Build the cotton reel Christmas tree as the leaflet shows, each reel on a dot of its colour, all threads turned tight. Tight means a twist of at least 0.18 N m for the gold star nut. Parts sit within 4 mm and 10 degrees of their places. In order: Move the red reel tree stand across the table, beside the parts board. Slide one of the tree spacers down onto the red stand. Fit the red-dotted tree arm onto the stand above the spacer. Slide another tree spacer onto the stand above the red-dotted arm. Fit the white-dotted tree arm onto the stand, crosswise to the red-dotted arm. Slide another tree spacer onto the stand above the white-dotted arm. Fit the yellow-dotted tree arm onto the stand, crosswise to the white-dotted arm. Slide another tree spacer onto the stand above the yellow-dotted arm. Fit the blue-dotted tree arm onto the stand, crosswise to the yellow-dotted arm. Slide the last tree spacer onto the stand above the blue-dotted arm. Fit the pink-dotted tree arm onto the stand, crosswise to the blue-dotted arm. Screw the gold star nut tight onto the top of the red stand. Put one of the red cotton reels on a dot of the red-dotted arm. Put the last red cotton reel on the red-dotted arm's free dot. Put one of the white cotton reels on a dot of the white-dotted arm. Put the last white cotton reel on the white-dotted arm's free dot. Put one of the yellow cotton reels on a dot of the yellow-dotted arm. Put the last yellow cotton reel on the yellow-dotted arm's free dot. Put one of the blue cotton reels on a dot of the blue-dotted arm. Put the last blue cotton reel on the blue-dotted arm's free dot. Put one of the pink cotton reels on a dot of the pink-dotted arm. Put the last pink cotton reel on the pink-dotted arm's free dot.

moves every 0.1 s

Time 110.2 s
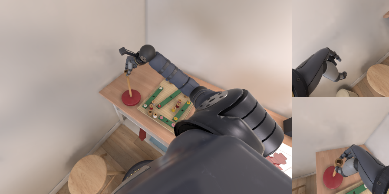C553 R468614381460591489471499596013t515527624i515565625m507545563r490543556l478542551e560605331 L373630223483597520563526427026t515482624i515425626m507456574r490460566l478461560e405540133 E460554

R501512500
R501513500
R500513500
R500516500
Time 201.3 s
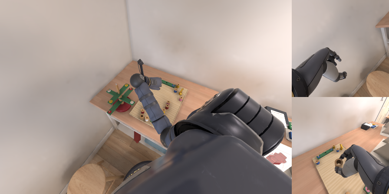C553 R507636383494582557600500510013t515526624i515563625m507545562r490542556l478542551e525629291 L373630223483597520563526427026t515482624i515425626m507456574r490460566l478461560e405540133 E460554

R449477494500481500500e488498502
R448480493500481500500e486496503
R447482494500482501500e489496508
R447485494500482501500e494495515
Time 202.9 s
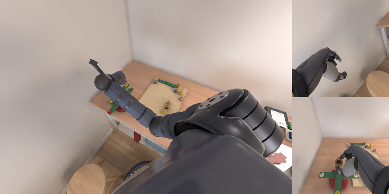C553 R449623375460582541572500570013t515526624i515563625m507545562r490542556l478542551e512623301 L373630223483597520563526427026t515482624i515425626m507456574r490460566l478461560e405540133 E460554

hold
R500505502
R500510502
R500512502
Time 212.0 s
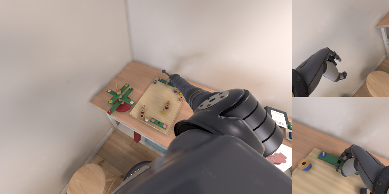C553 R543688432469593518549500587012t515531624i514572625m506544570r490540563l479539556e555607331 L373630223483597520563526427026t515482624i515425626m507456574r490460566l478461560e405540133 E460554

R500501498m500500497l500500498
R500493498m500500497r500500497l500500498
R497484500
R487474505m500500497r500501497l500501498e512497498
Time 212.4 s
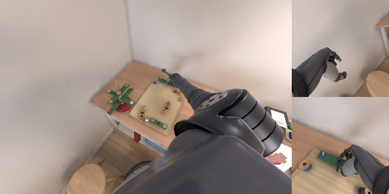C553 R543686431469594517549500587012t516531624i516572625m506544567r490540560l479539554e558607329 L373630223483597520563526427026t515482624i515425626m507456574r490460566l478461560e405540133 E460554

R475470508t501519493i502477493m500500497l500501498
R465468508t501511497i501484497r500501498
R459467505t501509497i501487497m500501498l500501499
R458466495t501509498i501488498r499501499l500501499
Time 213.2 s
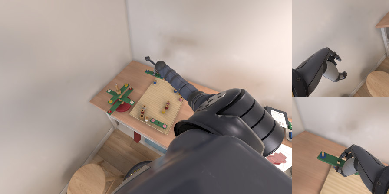C553 R511655425469593518549500587013t515529624i515571625m506545563r490542556l478542551e558610327 L373630223483597520563526427026t515482624i515425626m507456574r490460566l478461560e405540133 E460554

R458467472t502524491i503476492e493503499
R457468471t503525491i504475492e487504500
R457470469e482505501
R457472467e478505501
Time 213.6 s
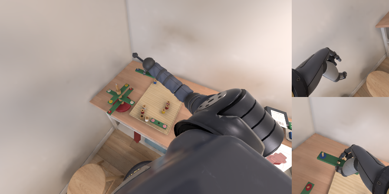C553 R492641412469593518549500587013t515530624i516571625m506545563r490543556l478542551e553611326 L373630223483597520563526427026t515482624i515425626m507456574r490460566l478461560e405540133 E460554

R456474466e474505501
R455476466e470505501
R455479465e467504500
R455483464e465503498
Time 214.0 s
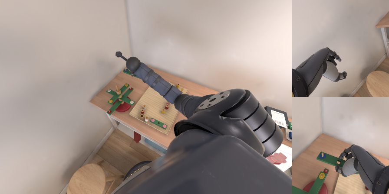C553 R473630396469593517549500587013t515530624i517571625m506545563r490543556l478542551e541614326 L373630223483597520563526427026t515482624i515425626m507456574r490460566l478461560e405540133 E460554

R455485463e464503496
R456488463t503521492i502478493e464502494
R460492465t502513496i500486496m500500499e466501493
R470498474t502509497i500489497
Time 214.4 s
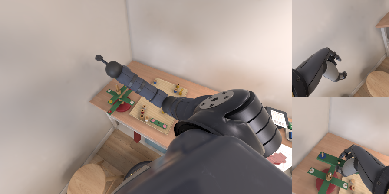C553 R456625382469593517549500587013t515530624i517571625m506545563r490543556l478542551e525615324 L373630223483597520563526427026t515482624i515425626m507456574r490460566l478461560e405540133 E460554

R481503484
R491503492t501511497i501490498
hold
hold
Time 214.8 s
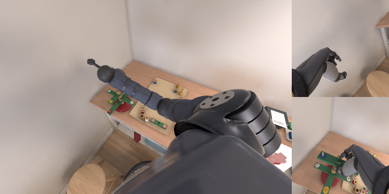C553 R449626375469594517549500587014t516529624i515571625m506545562r490543556l478542551e521615321 L373630223483597520563526427026t515482624i515425626m507456574r490460566l478461560e405540133 E460554

hold
hold
hold
hold
R500504499501500500500
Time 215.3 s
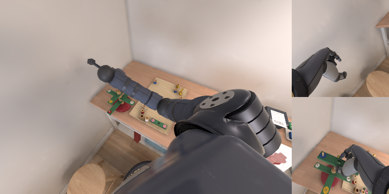C553 R449626375469593517549500587014t516529624i515571625m506545562r490543556l478542551e521615322 L373630223483597520563526427026t515482624i515425626m507456574r490460566l478461560e405540133 E460554

R499509497502500500500
R499511497502500500500
R499512499
R500512500
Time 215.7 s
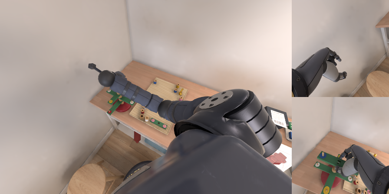C553 R448631374469593519549498587014t516529624i515571625m506545562r490543556l478542551e522617320 L373630223483597520563526427026t515482624i515425626m507456574r490460566l478461560e405540133 E460554

R500512500
R500513500
R500516499500501500500
R500520499
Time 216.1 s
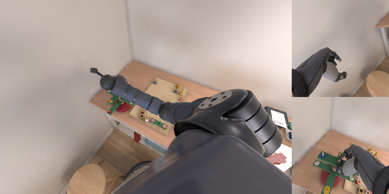C553 R448638374469593519550498587014t516529624i515571625m506545562r490543556l478542551e523619318 L373630223483597520563526427026t515482624i515425626m507456574r490460566l478461560e405540133 E460554

R500522500500501500500e504503497
R501519500500501500500
R501513500500501500500
R500506500
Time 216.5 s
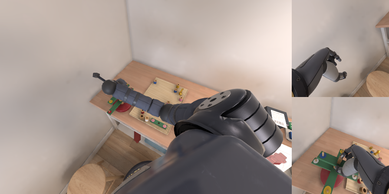C553 R449645374470593520551498586014t516529624i515571625m506545562r490543556l478542551e525620316 L373630223483597520563526427026t515482624i515425626m507456574r490460566l478461560e405540133 E460554

hold
hold
hold
hold
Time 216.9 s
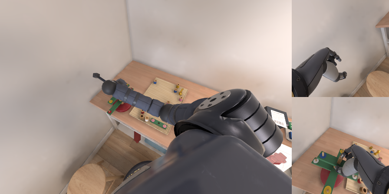C553 R448645374470593520551498586014t516529624i515571625m506545562r490543556l478542551e524620316 L373630223483597520563526427026t515482624i515425626m507456574r490460566l478461560e405540133 E460554

Rt500505499i500495499
Rt501500500i500499500
Rt500499500i500502500
Rt500497500i500503500
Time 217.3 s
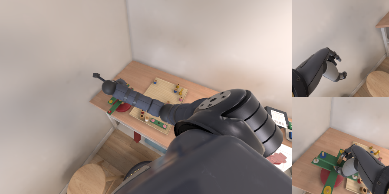C553 R448645374469593520551498586016t516527624i515572625m506545562r490543556l478542551e524620316 L373630223483597520563526427026t515482624i515425626m507456574r490460566l478461560e405540133 E460554

Rt500496500i501504500
Rt500496500i500504500
Rt500494500i500501500m500499505r500499502l500499501
Rt499495500m500498507r500498506l501498505
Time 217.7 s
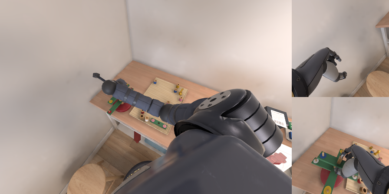C553 R448645374469593520551498586023t516522624i515576625m506544565r490543557l478541551e524620316 L373630223483597520563526427026t515482624i515425626m507456574r490460566l478461560e405540133 E460554

R500496500m500498508r500498504l500499504
R500490500t500498500m500500506r500498507l500499503
R504483498m500501505l500500502
R511477494500501499500t500499500r500499505
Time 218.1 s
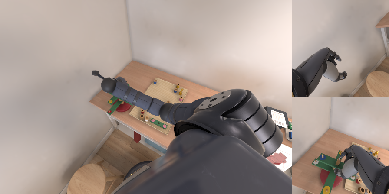C553 R450639374470593520551498586025t515519624i515575625m506543573r490540564l478540556e524619317 L373630223483597520563526427026t515482624i515425626m507456574r490460566l478461560e406540133 E460554

R521478489499502499500r500500502l501500502
R530484483498502499500m500500501
R537496478498503498500l500500502e528506493
R540511474498504497500e533508487
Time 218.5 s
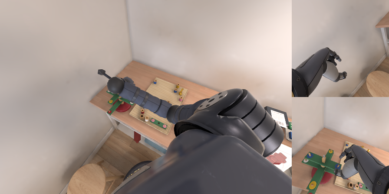C553 R462634367472594519554499584026t515519624i515575625m506544574r490540566l479540558e533621315 L373630223484597520563526427026t515482624i515425626m507456574r490460566l478461560e405540133 E460554

R538526472498504497500l500500502e535511480
R533537470498503497500e535511474
R528544470498502498500e534508471
R525548472498502499500e532505471
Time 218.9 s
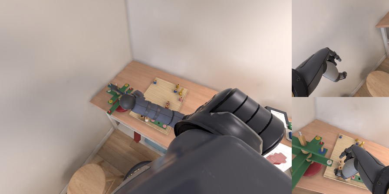C553 R478652353476596517558499582026t515519624i515575625m506543574r490540566l478540559e549626304 L373630223483597520563526427026t515482624i515425626m507456574r490460566l478461560e405540133 E460554

R522551473e528504473
R520552476499501499500e524502475
R515545482e516501481
R509534489e508500488
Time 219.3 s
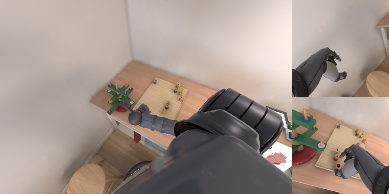C553 R486673343478596517559500581026t515519624i515575625m506543574r490540566l478540559e559626294 L373630223483597520563526427026t515482624i515425626m507456574r490460566l478461560e405540133 E460554

R504521495e503501494
R501509498e500500498
hold
hold
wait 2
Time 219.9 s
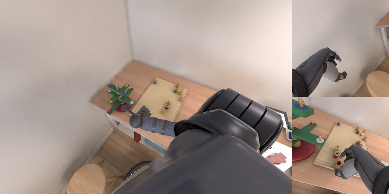C553 R487676342478596516559500581026t515519624i515575625m506543574r490540566l478540559e560627292 L373630223483597520563526427026t515482624i515425626m507456574r490460566l478461560e405540133 E460554

hold
hold
R504506502500501500500t500502500i500498500
R507512504t500508499i500492499m500500499r500500499l500500499
R508516504t500503500i500497500m500500501r500500501l500499500
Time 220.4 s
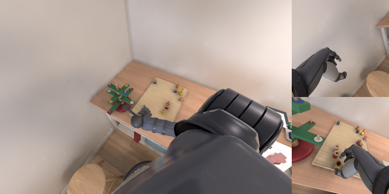C553 R488680344478596517560500580020t515523624i515571625m506543574r490540565l478540559e561627292 L373630223483597520563526427026t515482624i515425626m507456574r490460566l478461560e405540133 E460554

R507518504t500499500i500501500
R504516502m500500501r500500501
R501511500
R500505500
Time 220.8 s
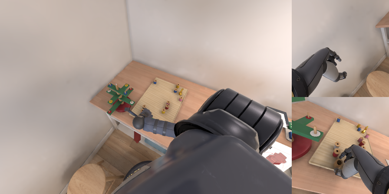C553 R490686344478596517560500580023t515520624i515574625m506543575r490540566l478539559e561627291 L373630223483597520563526427026t515482624i515425626m507456574r490460566l478461560e405540133 E460554

hold
hold
Rt500505500i500496500
R500500500
hold
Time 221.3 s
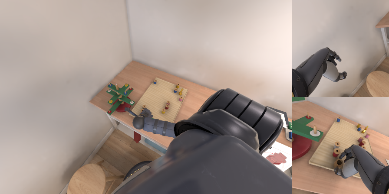C553 R490686344478596517560500580019t515523624i516571625m506543575r490540566l478539559e561627291 L373630223483597520563526427026t515482624i515425626m507456574r490460566l478461560e405540133 E460554

Rt500504500i500496500
hold
Rt500503500i500496500
Rt500503500i500496500
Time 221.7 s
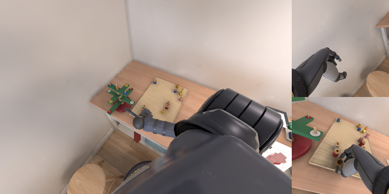C553 R490686344478596517560500580014t515526624i516568625m506543575r490540566l478539559e561627291 L373630223483597520563526427026t515482624i515425626m507456574r490460566l478461560e405540133 E460554

Rt500501500i500498500
Rt500507498i500493498m500500498r500501498l501501499
Rt501512497i501488497m500500497r500500497l501501497
Rt501513496i501488496m500500497r500500497
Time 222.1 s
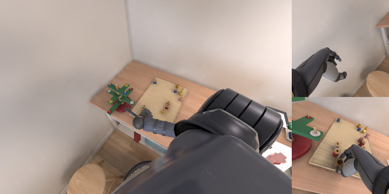C553 R490686344478596517560500580012t515528624i515567625m506543573r490540565l479539558e561627291 L373630223483597520563526427026t515482624i515425626m507456574r490460566l478461560e405540133 E460554

Rt501514497i502487497m500500497r500500497l501500497
R500496500m500500497r500500497
R500487500m500500497r500500497l500500498
R495480495500498500500m500500497r500500497l500500498e502499505
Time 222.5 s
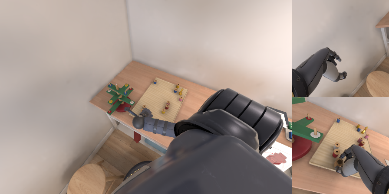C553 R490683344478596517560500580011t515529624i516567625m506544569r490540561l479540555e562626291 L373630223483597520563526427026t515482624i515425626m507456574r490460566l478461560e405540133 E460554

R485476488500495500500
R474475481500491500500i502486496m500500497r500501497l500501498
R463474474500487500500
R459473476500485500500t502513496m500500497l500501498e479504505
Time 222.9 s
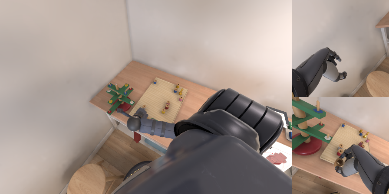C553 R481674338476596514551500586011t515529624i516567625m506544566r490541559l479540553e558627292 L373630223483597520563526427026t515482624i515425626m507456574r490460566l478461560e405540133 E460554

R461471485499485500500r499501498e479502511
R468466496499484500500e482499517
R474458506500483500500m500501498l500501499e486496523
R481451515500482500500e489492530
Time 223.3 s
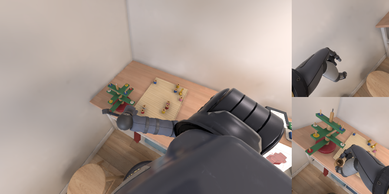C553 R464657333474596507526500597012t515529624i516567625m506544564r490542556l478541551e550627299 L373630223483597520563526427026t515482624i515425626m507456574r490460566l478461560e406540133 E460554

R485448522500482500500m500501499r500502499e492488535
R487450530500481500500e493484538
R487455537499481500500e494481539
R487461543499481500500e496478539
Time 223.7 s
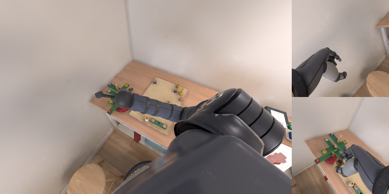C553 R458635345473596499497500600012t515529624i516567625m506545563r490543556l478542551e546621316 L373630223483597520563526427026t515482624i515425626m507456574r490460566l478461560e405540133 E460554

R486468549500481501500
R486475552500481501500
R486482552500482500500
R489491544500486501500
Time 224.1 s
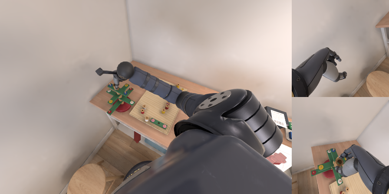C553 R451623367475596491469501595012t515529624i516567625m506545563r490543556l478542551e543610330 L373630223483597520563526427026t515482624i515425626m507456574r490460566l478461560e405540133 E460554

R492500531500491501500
R496503517500495500500
R499502506
hold
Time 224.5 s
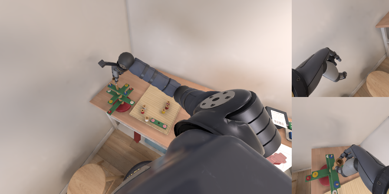C553 R449623376476596488460501591012t515529624i516567625m506545563r490543556l478542551e542607334 L373630223483597520563526427026t515482624i515425626m507456574r490460566l478461560e405540133 E460554

Rt503513497i501487496
hold
hold
hold
